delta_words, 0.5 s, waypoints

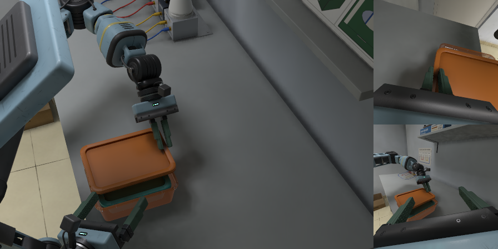R -141 777 572, 39 7 92, 88 -32 -35, 110. L -61 931 872, 26 70 -67, -93 0 -36, 13. Camera 1842, 0 70 71, 100 0 0

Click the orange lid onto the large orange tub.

L left 4 down 3 near 16 tipaway 0 close 13
